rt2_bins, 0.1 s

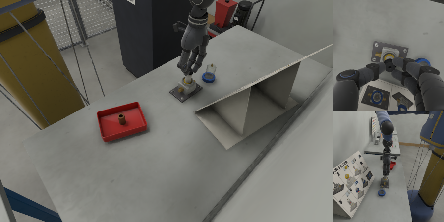R 661 193 123, -1 0 -100, 18 98 0, 13, tips 0 -18 176, 15 18 178, -15 18 177. Camera 855 -369 590, -28 56 -78, 87 49 4

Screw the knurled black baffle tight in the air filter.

0 127 128 128 128 128 90 255 128 128 128 128 128 128 128 128 128
